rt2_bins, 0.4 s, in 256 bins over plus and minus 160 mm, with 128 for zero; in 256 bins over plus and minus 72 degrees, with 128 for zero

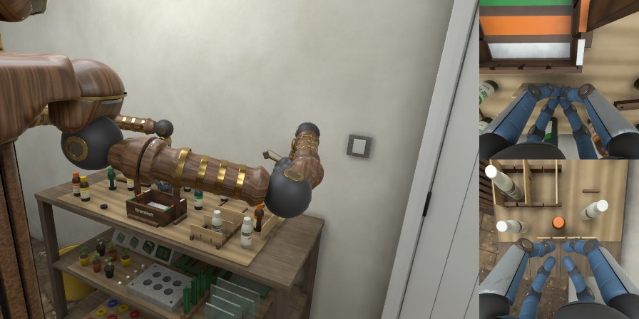R 662 -493 997, 0 30 -95, 71 -68 -21, 28, tips 0 -24 179, 24 0 179, 0 24 179, -24 0 179. L 683 66 909, 0 0 -100, -70 71 1, 4, tips 0 11 177, 11 1 177, -1 -12 177, -12 -2 178. Base. Camera -371 -839 1497, 85 42 -30, 46 -89 5

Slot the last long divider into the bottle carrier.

0 128 142 86 128 128 128 219 128 128 128 128 128 128 128 128 128 128 128 128 126 127 157 128 128 128 255 128 128 128 128 128 129 128 128 128 128 129 129 128 128 128
